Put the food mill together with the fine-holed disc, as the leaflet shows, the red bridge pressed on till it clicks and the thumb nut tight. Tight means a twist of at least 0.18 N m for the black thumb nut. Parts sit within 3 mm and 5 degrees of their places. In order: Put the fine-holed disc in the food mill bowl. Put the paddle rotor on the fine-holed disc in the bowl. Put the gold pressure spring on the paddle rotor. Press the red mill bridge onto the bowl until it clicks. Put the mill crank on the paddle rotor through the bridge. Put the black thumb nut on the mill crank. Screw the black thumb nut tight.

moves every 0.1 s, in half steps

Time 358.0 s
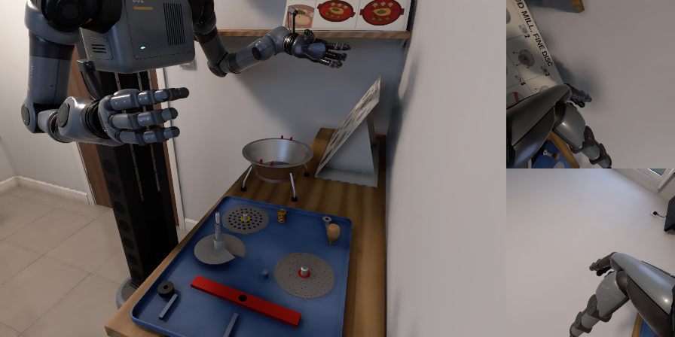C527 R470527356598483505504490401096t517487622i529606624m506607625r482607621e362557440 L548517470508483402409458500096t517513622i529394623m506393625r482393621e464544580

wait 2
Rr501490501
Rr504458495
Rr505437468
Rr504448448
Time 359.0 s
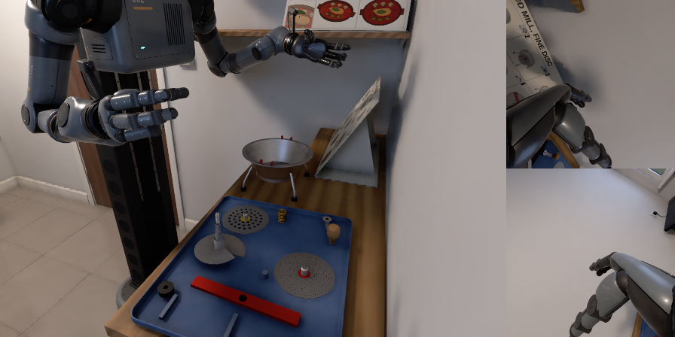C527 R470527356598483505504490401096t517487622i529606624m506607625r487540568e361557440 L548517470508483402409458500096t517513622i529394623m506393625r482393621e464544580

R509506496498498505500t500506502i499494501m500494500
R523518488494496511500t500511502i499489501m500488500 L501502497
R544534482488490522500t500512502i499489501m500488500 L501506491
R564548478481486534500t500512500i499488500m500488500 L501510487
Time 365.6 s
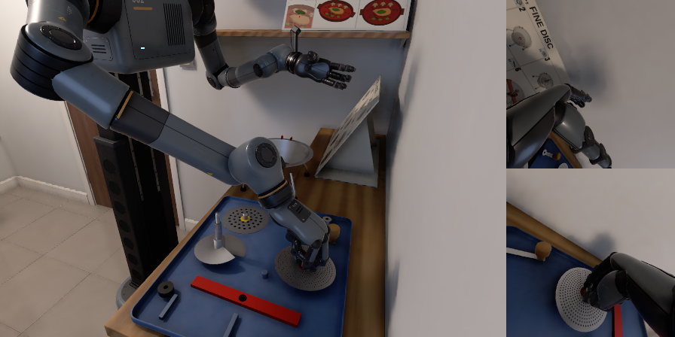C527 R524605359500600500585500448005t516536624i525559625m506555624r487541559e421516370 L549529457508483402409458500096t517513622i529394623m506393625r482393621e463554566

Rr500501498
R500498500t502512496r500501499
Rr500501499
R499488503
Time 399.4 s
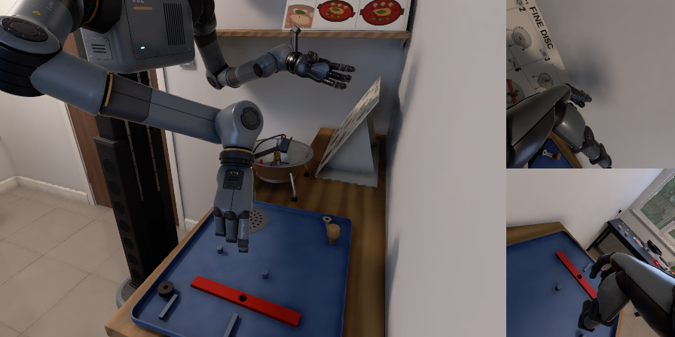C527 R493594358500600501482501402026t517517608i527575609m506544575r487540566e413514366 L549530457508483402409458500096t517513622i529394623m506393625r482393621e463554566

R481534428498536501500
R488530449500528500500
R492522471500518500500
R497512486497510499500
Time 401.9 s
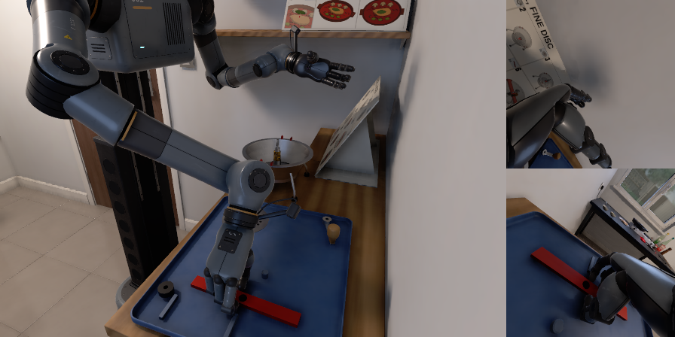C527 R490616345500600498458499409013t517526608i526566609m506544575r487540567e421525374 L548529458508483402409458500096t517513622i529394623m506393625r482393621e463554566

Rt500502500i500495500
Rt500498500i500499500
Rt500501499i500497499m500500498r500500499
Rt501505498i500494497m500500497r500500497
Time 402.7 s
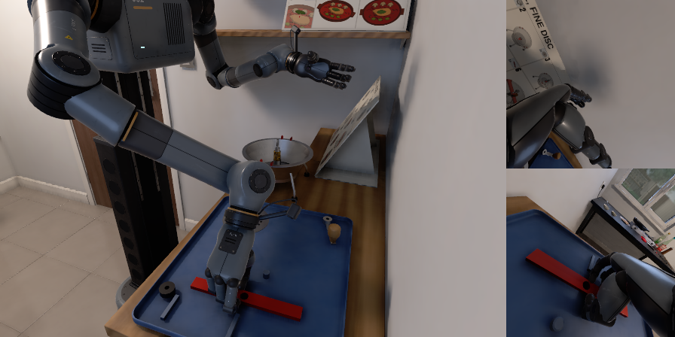C527 R491616345500600499458500409009t517528607i525563608m506544570r487540562e421525374 L549529458508483402409458500096t517513622i529394623m506393625r482393621e463554566

Rm500500497r500500497
Rm500500497r500500497
hold
R502500499m500500497r500501497
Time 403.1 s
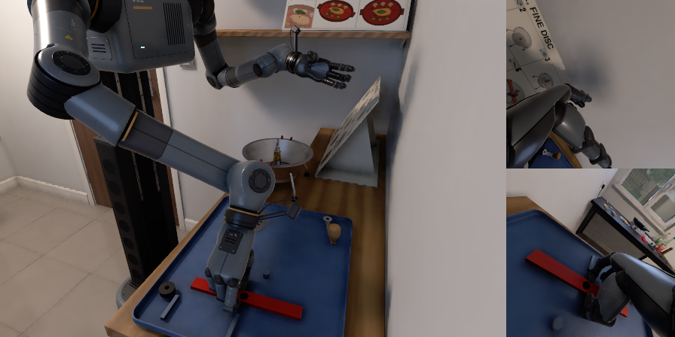C527 R491616345500600499458500409009t517528607i525563608m506544567r487540559e421525374 L549529458508483402409458500096t517513622i529394623m506393625r482393621e463554566

R502492499
R502482499
R502472499t502506498i499493497m500501498r500501499
R500470500t502503499i500496499
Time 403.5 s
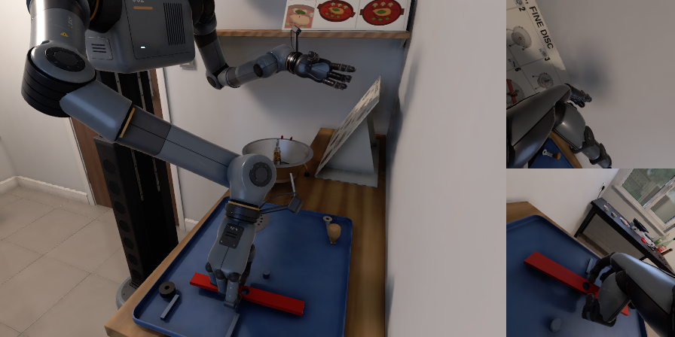C527 R491612345501600500459500409009t516528607i525563609m506544564r487542557e420524373 L549530457508483402409458500096t517513622i529394623m506393625r482393621e463554566

R498480501t502502499r500501499
Rr500501500
hold
hold
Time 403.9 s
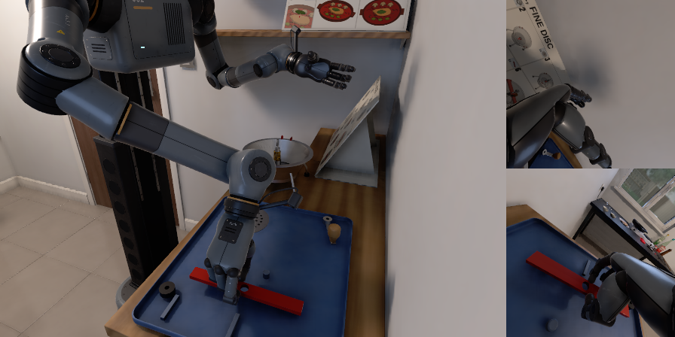C527 R491610345500600500459500409010t517528607i525563609m506545564r486543557e419522372 L549530457508483402409458500096t517513622i529394623m506393625r482393621e463554566

R504488516500492500500
R507474534500484500500
R512466556502476499500
R518462575502468499500e490480487
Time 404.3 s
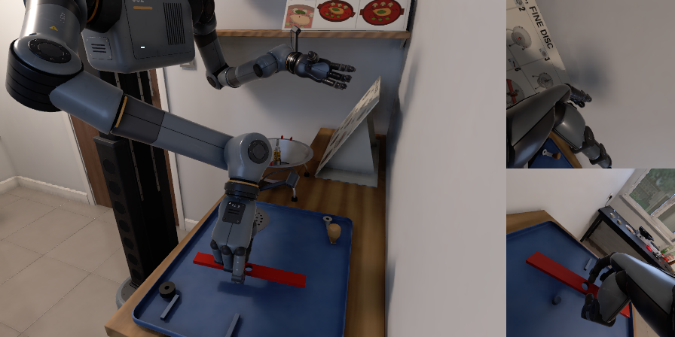C527 R493606352501600500469500405010t517528607i525563609m506545564r486543557e417521370 L549530457508483402409458500096t517513622i529394623m506393625r482393621e463554566

R519460583500464500500t501503499e497480488
R520462585501464502500t501504498i500494497e500484494
R520464585503464501500t501505498e503488497
R520466587502464499500t501504498e508490499
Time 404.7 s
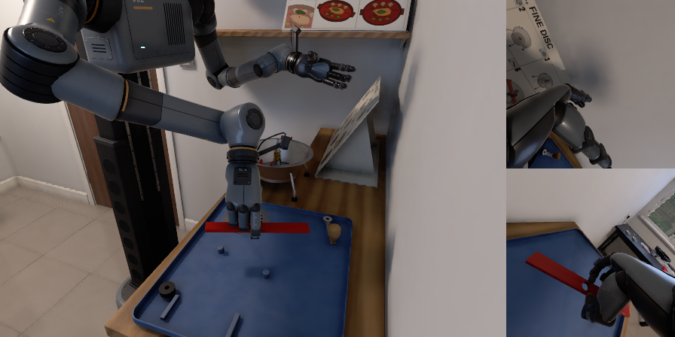C527 R497597371500600501497501400010t517528607i525563609m506545564r486543557e417517368 L549529457508483402409458500096t517513622i529394623m506393625r482393621e463554566

R520466587502466499500t501503499i500496498e513490499
R520466587502466499500
R520468587502464499500
R522468586502464499500
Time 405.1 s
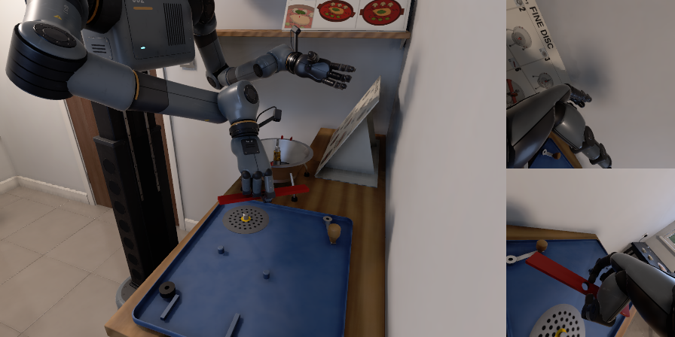C527 R502589393501600501527501404010t517528608i525563609m506545564r486543557e420516369 L549530457508483402409458500096t517513622i529394623m506393625r482393621e463554566

R520470587503464501500e527494508
R520470587502464499500e532492511
R520470587502464499500e533494512
R521470589502464499500e536496515
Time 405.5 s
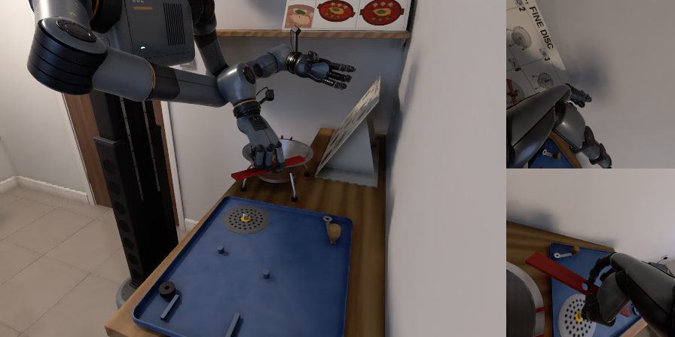C527 R507582412500600502553502415010t517528608i525563609m506545564r486543557e427514371 L549530457508483402409458500096t517513622i529394623m506393625r482393621e463554566

R519472589502464499500e538496519
R521474589502464499500e539496521
R522476590502466499500e542496524
R521480589502466499500e544498528
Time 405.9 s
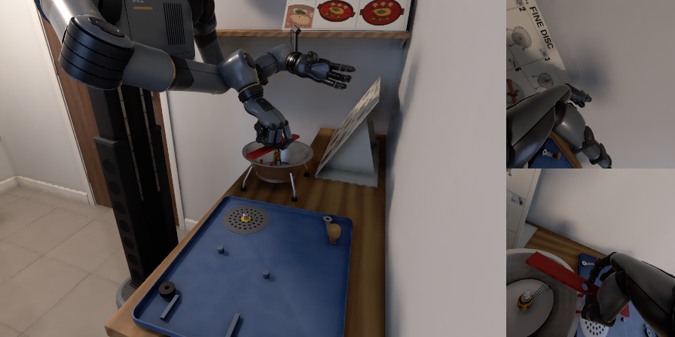C527 R511577430500600502571502430010t517528608i525563609m506545564r486543557e436514376 L549530457508483402409458500096t517513622i529394623m506393625r482393621e463554566

R521484589502466499500e542496528
R519490583502466499500
R513500564502474499500
R508508542502484499500t501504499i499495498
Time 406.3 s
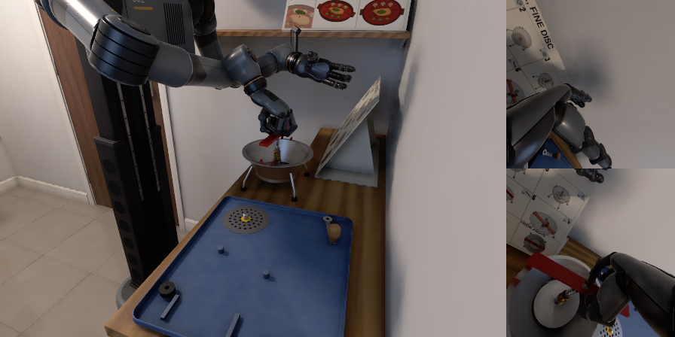C527 R515575448499600503586502449010t517528608i525563609m506545564r486543557e444514383 L549530458508483402409458500096t517513622i529394623m506393625r482393621e463554566

R505508522502490499500t501503499i500496498
R504508509502494499500
R501508502
R500504500500498500500
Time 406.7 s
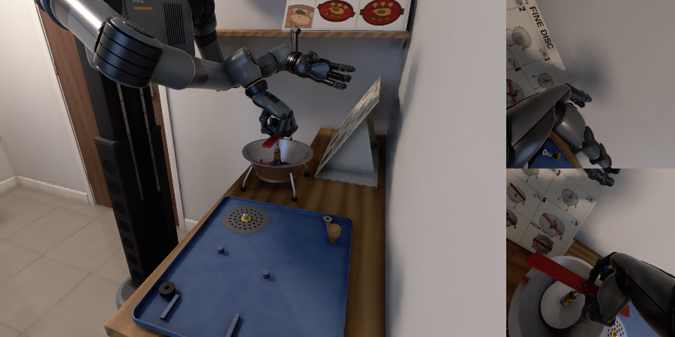C527 R516577451499600503589502454010t517528608i525563609m506545564r486543557e445515384 L549530457508483402409458500096t517513622i529394623m506393625r482393621e463554566

R500502500
hold
hold
hold
R497508499504500498500
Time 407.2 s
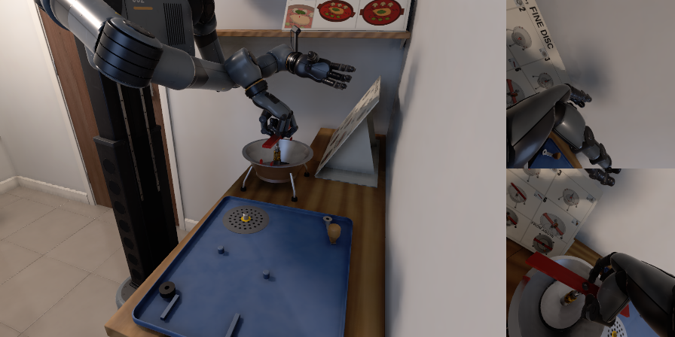C527 R516578451499600503589502454010t517528608i525563609m506545564r486543557e445515384 L549530457508483402409458500096t517513622i529394623m506393625r482393621e463554566

R496518500506498498500
R496526500
R497528499e499508503
R500528500e500508504
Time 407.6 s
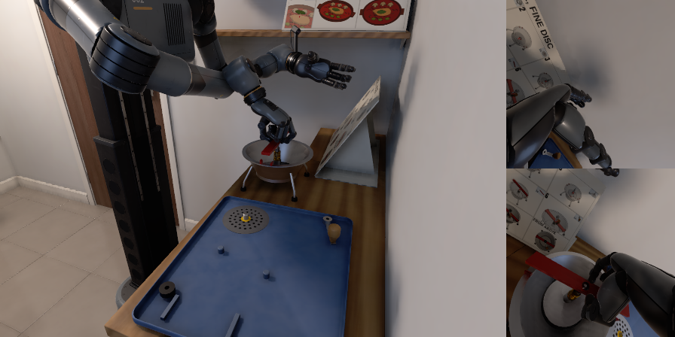C527 R515583451500600505589502455010t517528608i525563609m506545564r486543557e444517384 L549530457508483402409458500096t517513622i529394623m506393625r482393621e463554566

R502526499e500508504
R500520500
R500514500
R498512501
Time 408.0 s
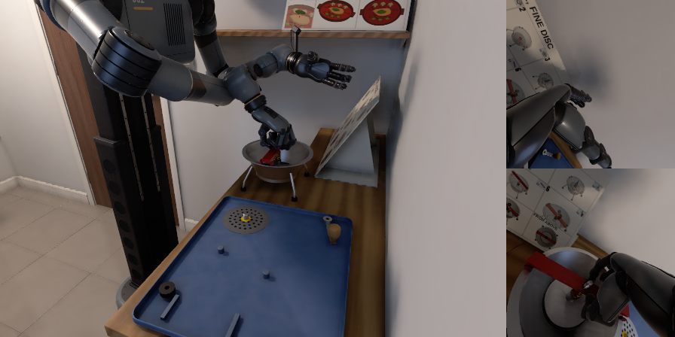C527 R516588451500600505589502455010t517528608i525563609m506545564r486543557e444519385 L549530457508483402409458500096t517513622i529394623m506393625r482393621e463554566

R497512499
hold
R500502500
hold
hold
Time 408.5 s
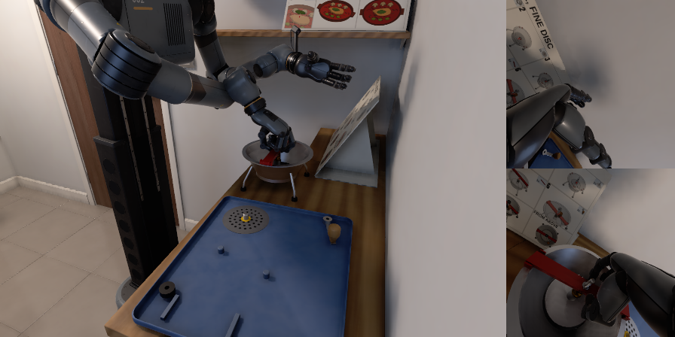C527 R515589451500600505589502455010t517528608i525563608m506545564r486543557e443520385 L549530457508483402409458500096t517513622i529394623m506393625r482393621e463554566

R500502500t501504498m500500501
R500506500t501506498i499494498
R500508500m500500499
R500508500t502507497i500492497m500500499
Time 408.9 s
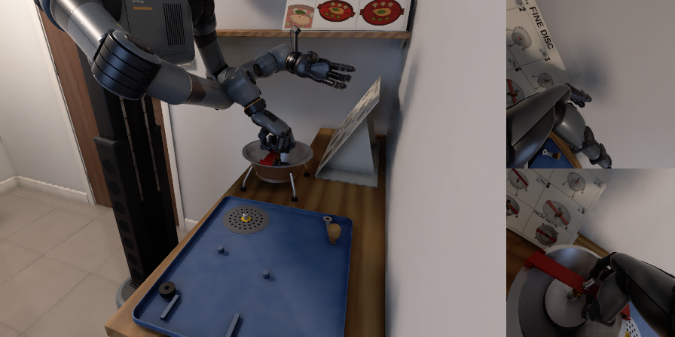C527 R516590451500600505589502455010t517528607i525563608m506545564r486543557e443520385 L549529457508483402409458500096t517513622i529394623m506393625r482393621e463554566

R500508500t502509497i499491496
R500506500501500502500t502511496i499490495
R500502500t502512496i499488495
R500498500t503514495i499487494
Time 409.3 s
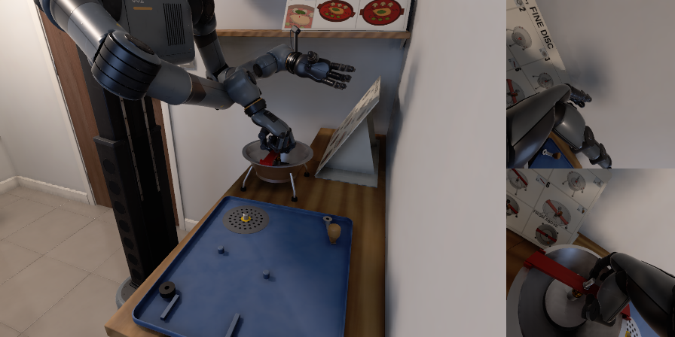C527 R516590451500600506589503455009t517528607i525563608m506545563r486543557e443520385 L549530457508483402409458500096t517513622i529394623m506393625r482393621e463554566

R498494501t503514494i499486493
R498492501t503516494i499485493
R500492500i499485492
hold
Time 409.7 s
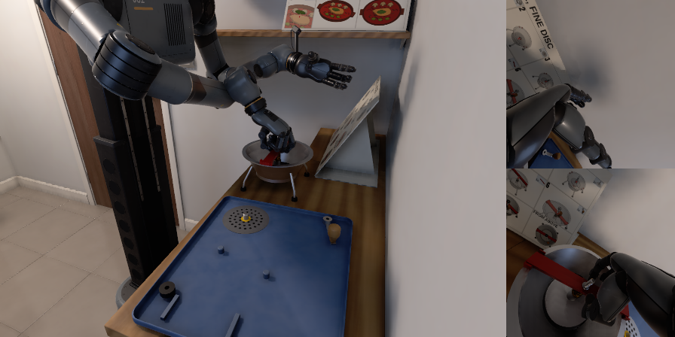C527 R516589451500600506589503455009t517529608i525563610m506545563r486543557e443520385 L549530457508483402409458500096t517513622i529394623m506393625r482393621e463554566

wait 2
Rt502512495i499488493
Rt501504498i500496498
Rt500499500i500501500
hold
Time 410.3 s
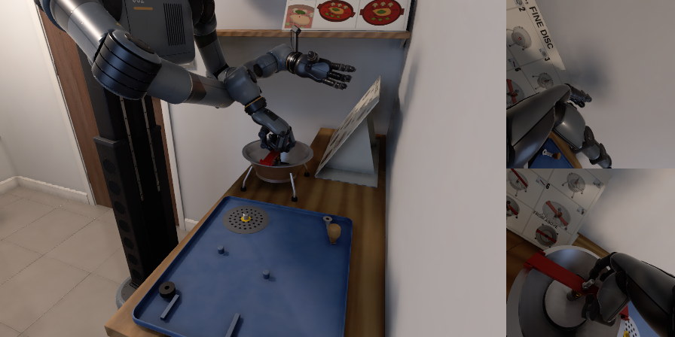C527 R516589451500600506589503455009t517528608i525563610m506545563r486543557e443520385 L549530457508483402409458500096t517513622i529394623m506393625r482393621e463554566

Rt500498500i500503500
Rt500497500i500503500
Rt500494500i501507500m500500502r500499501
Rt500493500i501508500m500499506r500499505
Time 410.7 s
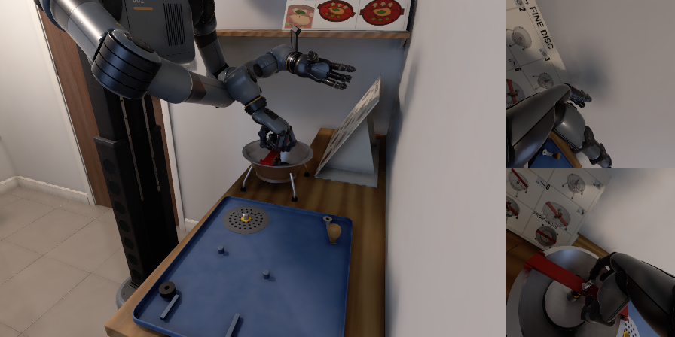C527 R516588451500600506589503455014t517525608i526567610m506545564r486543557e443519385 L549530457508483402409458500096t517513622i529394623m506393625r482393621e463554566

Rm500498507r500497507
Ri500503499m500499507r500498507
R500498500m500500505r500499505
R500488500m500501504
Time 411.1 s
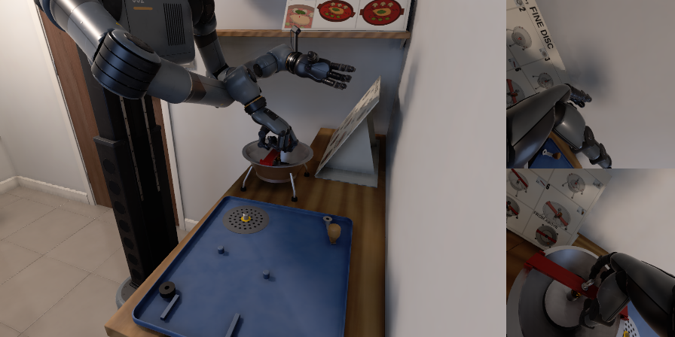C527 R516589451500600506589503455022t517520608i526573609m506543571r487540564e443519385 L549530457508483402409458500096t517513622i529394623m506393625r482393621e463554566

R499476498r500500502
R501462497e503480490
R501454497e504474490
R500460500
